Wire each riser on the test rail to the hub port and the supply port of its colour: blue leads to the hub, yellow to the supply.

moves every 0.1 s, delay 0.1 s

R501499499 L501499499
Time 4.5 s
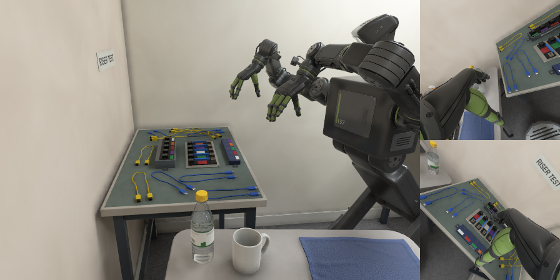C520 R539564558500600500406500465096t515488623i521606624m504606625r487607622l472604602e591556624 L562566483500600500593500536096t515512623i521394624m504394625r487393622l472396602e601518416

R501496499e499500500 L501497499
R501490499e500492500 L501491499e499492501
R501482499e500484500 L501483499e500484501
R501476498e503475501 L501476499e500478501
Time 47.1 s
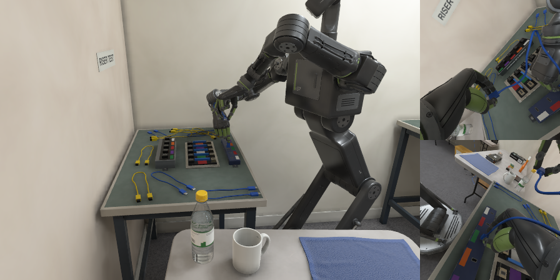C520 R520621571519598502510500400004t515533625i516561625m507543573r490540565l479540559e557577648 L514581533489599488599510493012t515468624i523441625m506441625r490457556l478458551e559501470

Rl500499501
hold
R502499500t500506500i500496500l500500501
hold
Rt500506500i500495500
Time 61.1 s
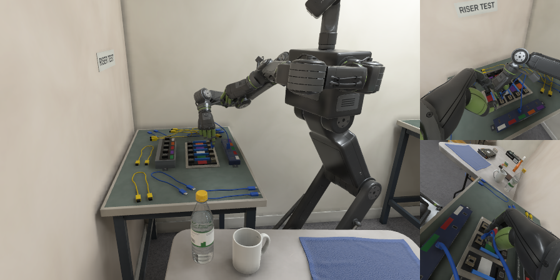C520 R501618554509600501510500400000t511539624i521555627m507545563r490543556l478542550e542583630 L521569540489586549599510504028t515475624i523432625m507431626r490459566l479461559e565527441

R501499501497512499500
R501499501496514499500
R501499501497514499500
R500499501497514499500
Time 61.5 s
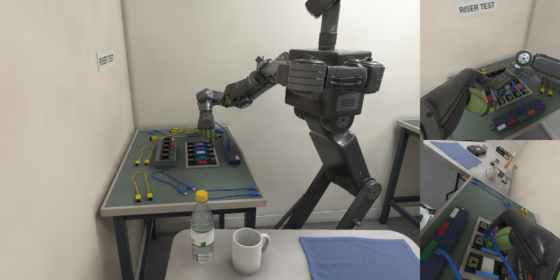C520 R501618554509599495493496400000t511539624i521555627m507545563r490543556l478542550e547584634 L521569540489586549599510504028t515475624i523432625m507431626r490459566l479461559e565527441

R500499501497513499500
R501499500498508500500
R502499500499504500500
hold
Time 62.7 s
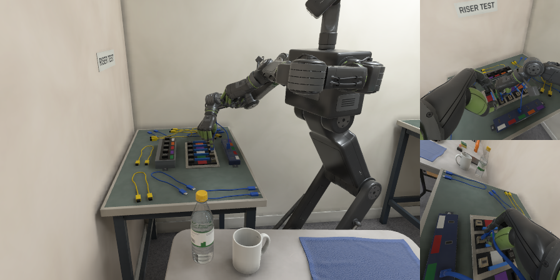C520 R500622555508599488456492410000t511539624i521555627m507545563r490543556l478542550e555587638 L521569540489586549599510504028t515475624i523432625m507431626r490459566l479461559e565527441

R501505500
R501504500
R501503499
R501504499
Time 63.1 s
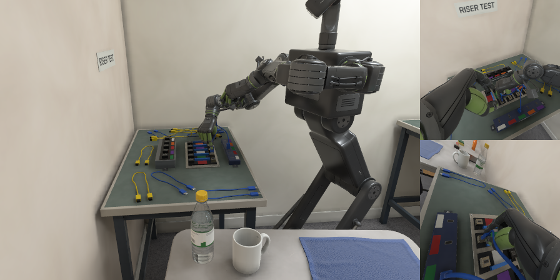C520 R500624555508599487456492410000t511539624i521555627m507545563r490543556l478542550e556587638 L521569540489586549599510504028t515475624i523432625m507431626r490459566l479461559e565527441

R501505500
R501506500
hold
R502505500
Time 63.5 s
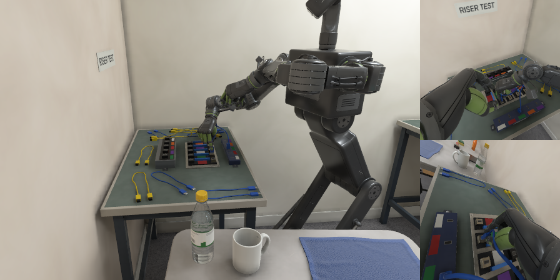C520 R500626555508599487456492410000t509540623i521554626m507545563r490543556l478542550e556588638 L521569540489586549599510504028t515475624i523432625m507431626r490459566l479461559e565527441

hold
hold
hold
R502504501t509519493i500478490l500500501
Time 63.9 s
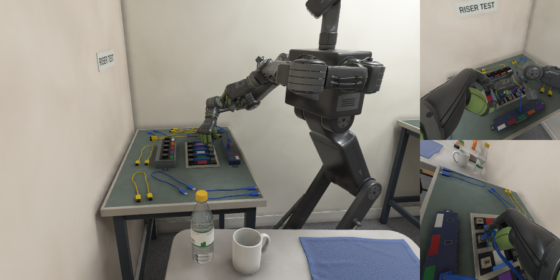C520 R500626555508599487456492410000t508540623i521553626m507545563r490543556l478542550e556588638 L521569540489586549599510504028t515475624i523432625m507431626r490459566l479461559e565527441

R502506501t509521492i500476489
R502508501
R501509502i504476489l501500500
R501511502t511522492
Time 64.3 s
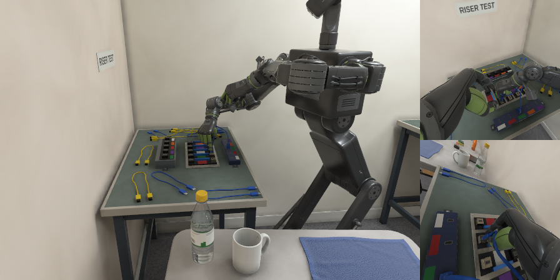C520 R500626555507599487456491411000t506540623i517553626m507545563r490543556l478542551e557588638 L522569540489586549599510504028t515475624i523432625m507431626r490459566l479461559e565527441

R502512501
R502510501
hold
hold
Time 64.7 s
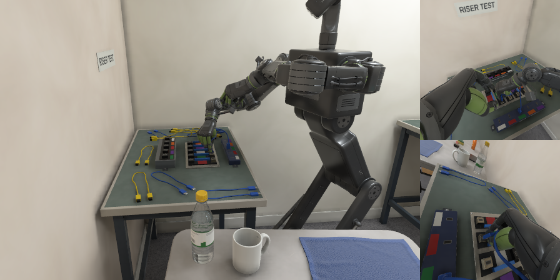C520 R500628554508599487456491411000t505540623i517552626m507545563r490543556l478542551e557589637 L521570539489586549599510504028t515475624i523432625m507431626r490459566l479461559e565527441

hold
hold
R502502501
R501499499
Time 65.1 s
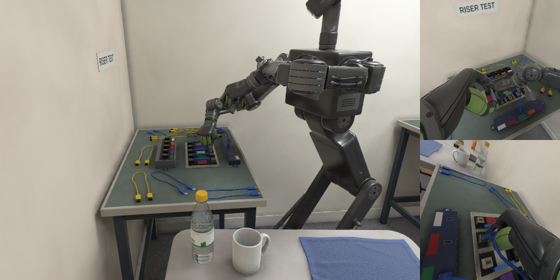C520 R500628554508599487456492411000t505540623i517552626m507545563r490543556l478542551e557588637 L521569540489586549599510504028t515475624i523432625m507431626r490459566l479461559e565527441

R501499499t512515495i503484493m500499502r500499502l500499501
R501499500t511503500i500498498m500499506r500499503l501499503
Rt509494501i496507499m500499510r500498508l501497506
Rt507492501i493509499m500500509r500499505l501498507
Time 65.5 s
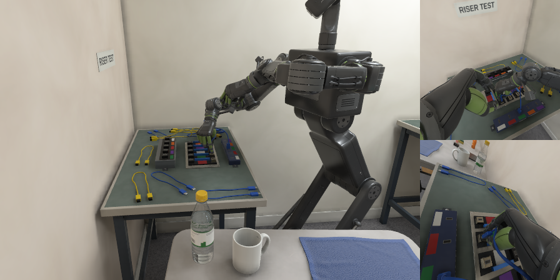C520 R499628555508599487456492410000t510537624i519556626m507543569r490542560l479540554e556588637 L521569540489586549599510504028t515475624i523432625m507431626r490459566l479461559e564527442

Rt506494501i496507500
Rt504496501i497504500r500500502l500500502
Rt503498500i499500500l500500501
R501498499500499500500r500500502
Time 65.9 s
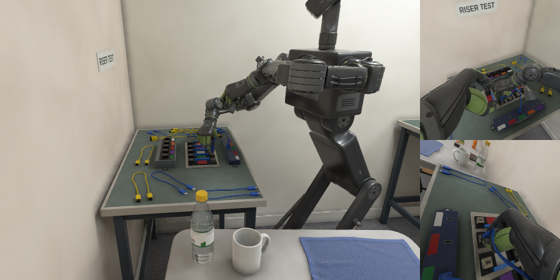C520 R500628554508599488456492410007t517531625i515562625m507544574r490541564l479539559e556588637 L521569540489586549599510504028t515475624i523432625m507431626r490459566l479461559e565527441

R501495499501493501500i500499500
R502492499502486501500t499501500r500499501
R501491500503482502500r500499501
R501491500503481502500
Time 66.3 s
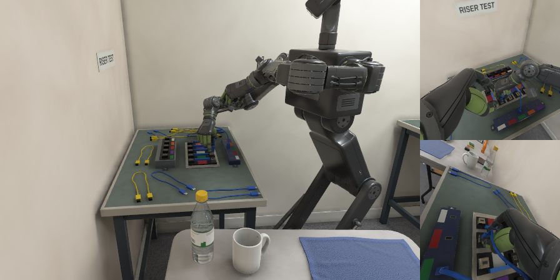C520 R500625554509599492473495404006t517531624i515561625m507544574r490540565l479539559e552587636 L521569540489586549599510504028t515475624i523432625m507431626r490459566l479461559e565527441

R502490500503481502500t498501500
R503490499503482502500
R502491499503482501500t499501500
R502492499502484501500
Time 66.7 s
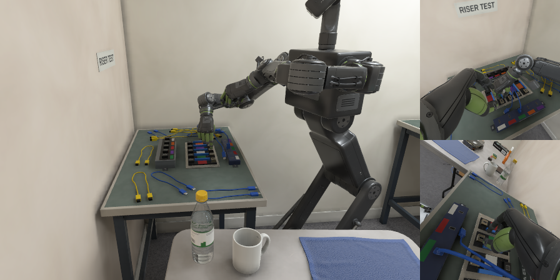C520 R500622555508600499500499400005t515532624i515561625m507544574r490540566l479539559e545584633 L521569540489586549599510504028t515475624i523432625m507431626r490459566l479461559e565527441

R502494500501490501500
R502497500501495500500
hold
hold
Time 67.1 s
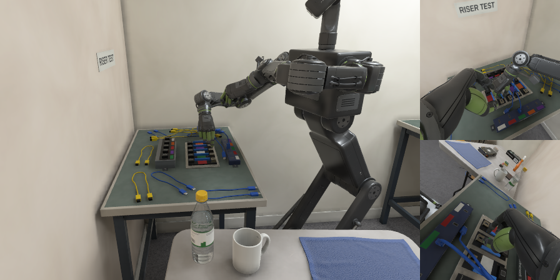C520 R500621555507600501510500401005t515533624i515561625m507544574r490540566l479539559e543583631 L521569540489586549599510504028t515475624i523432625m507431626r490459566l479461559e565527441

hold
hold
Rt500505500i501495500
hold
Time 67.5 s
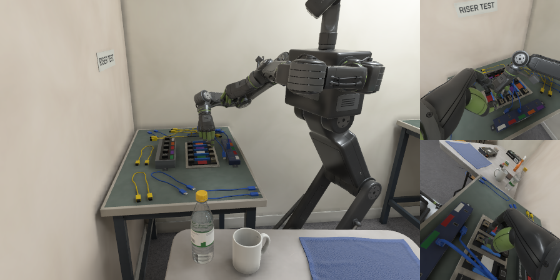C520 R500621555507600501510500401003t515534624i516560625m507544574r490540566l479539559e543583631 L521569540489586549599510504028t515475624i523432625m507431626r490459566l479461559e565527441

Rt500505500i501495500
Rt500505500i500495500
Rt500504500i500495500
Rt500505500i501495500
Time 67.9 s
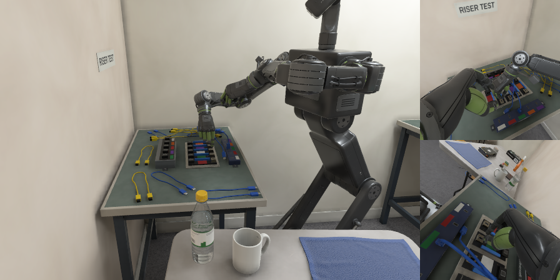C520 R500621555507600501510500401000t515540625i516554626m507544574r490540566l479539559e543583631 L521569540489586549599510504028t515475624i523432625m507431626r490459566l479461559e565527441

R501500500t500505498i501495498m500500499r500500499l500500499
R501502500t500507498i501492498m500500497r500500497l500500498
R501504500t500506498i500495498l501500497
R501504499m500500497r500501498l501501498
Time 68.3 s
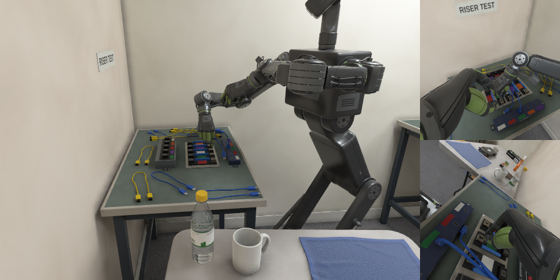C520 R500622555507600501510500401000t515541625i517551626m507544572r490540563l479539557e543584631 L521569540489586549599510504028t515475624i523432625m507431626r490459566l479461559e565527441

R501504499t501507498i501494498m500500498r500501498
R502504500i501495498m500500498l500501499
R502504501t500506498m500500498l500500499
Rr500500499l500500499
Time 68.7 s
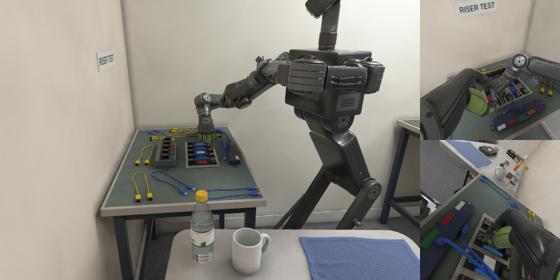C520 R500624555507600501510500401000t515542624i517552626m507544569r490541562l479540556e544584631 L521569540489586549599510504028t515475624i523432625m507431626r490459566l479461559e565527441

Rt500505498
hold
Ri501495499
hold
hold
